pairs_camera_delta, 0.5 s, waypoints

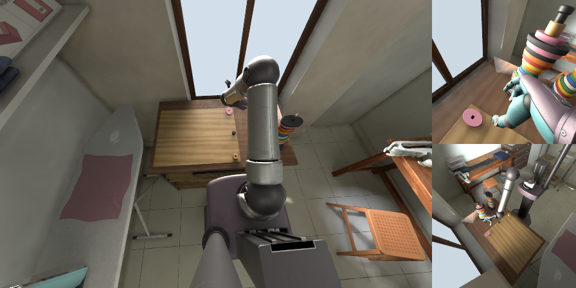R 152 -266 977, -9 5 99, 98 -18 10, 41, tips 15 8 124, 15 86 125, 7 43 75, -10 40 66, -21 39 60. Base. Camera 1712, 0 -46 -89

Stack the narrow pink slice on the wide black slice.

position x=-49 y=-11 z=+123 rotation rx=+0.1 ry=+3.6 rz=+6.7 grip=+1 thumb thumb_x=+0 thumb_y=+1 thumb_z=+0 middle middle_x=+0 middle_y=+0 middle_z=+0 ring ring_x=+0 ring_y=+0 ring_z=-1 little little_x=+0 little_y=+0 little_z=+0 | base forward=+0 left=+0 turn_left=+0.0
